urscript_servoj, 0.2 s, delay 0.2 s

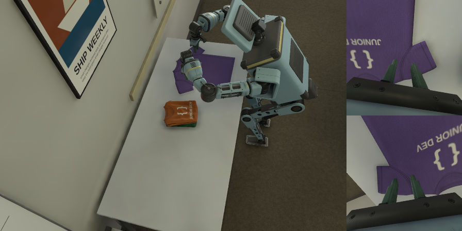R joints 129 26 -84 82 -89 97 -112, 598 -133 71, 1 1 -100, 20 98 1, 31. L joints 126 28 -80 84 88 -99 44, 594 143 71, 1 0 -100, 21 98 0, 34. Torso joints 249. Base. Camera 186 1447 1638, 23 -51 -83, -96 -26 -10
servoj([2.2440, 0.4527, -1.4631, 1.4313, -1.5583, 1.6894, -1.9577]) # right
rq_move(183) # right
servoj([2.1996, 0.4803, -1.3934, 1.4693, 1.5363, -1.7355, 0.7722]) # left
rq_move(177) # left
set_torso([0.249])
set_base([0.000, 0.000, 0.0000])

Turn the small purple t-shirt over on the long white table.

servoj([2.2419, 0.4768, -1.4580, 1.5011, -1.5514, 1.7008, -2.0687]) # right
rq_move(176) # right
servoj([2.1897, 0.5123, -1.3807, 1.5387, 1.5470, -1.7502, 0.9656]) # left
